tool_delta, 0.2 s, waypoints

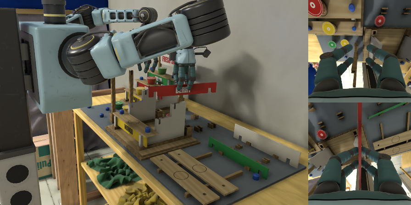R 109 246 937, 2 100 1, 22 1 -98, 0, tips 19 -7 130, 19 8 130, -19 8 131, -19 -7 130. L -27 237 1189, 0 100 0, 54 0 -84, 30, tips 19 23 131, 19 -23 131, -19 -23 131, -19 23 131. Base. Camera 477, 1 31 95, 100 -3 0

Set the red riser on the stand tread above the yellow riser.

R462477477500498540501t500522487i500466475m500466475r500533475 L500500500500500500499t500500500i500500500m500500500r500500500 B500500500
